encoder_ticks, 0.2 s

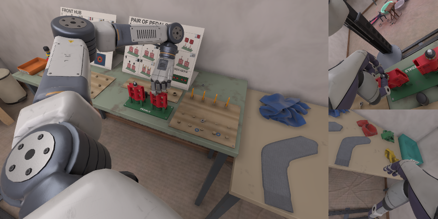R joints 63 101 -42 120 -90 72 -156, 425 -441 254, 0 0 -100, 100 0 0, 96, tips 15 -12 123, 21 106 124, 4 106 125, -13 107 122, -28 104 102. L joints 106 66 -117 79 122 -108 -140, 438 453 108, 1 0 -100, 88 47 1, 4, tips 18 -33 106, 18 -60 109, 6 -45 63, -10 -42 56, -22 -41 51. Torso joints 677. Base. Head 47 46. Camera 104 59 534, 47 51 -72, 74 -68 0
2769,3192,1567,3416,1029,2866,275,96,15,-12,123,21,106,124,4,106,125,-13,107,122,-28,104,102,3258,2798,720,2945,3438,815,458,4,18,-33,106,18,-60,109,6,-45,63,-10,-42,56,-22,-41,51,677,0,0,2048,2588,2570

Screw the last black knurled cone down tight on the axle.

2769,3190,1568,3417,1028,2868,277,96,15,-12,123,21,106,124,4,106,125,-13,107,122,-28,104,102,3256,2767,715,2977,3349,764,284,0,21,-57,91,24,-37,91,6,-45,63,-10,-43,56,-21,-41,51,677,0,0,2048,2587,2569
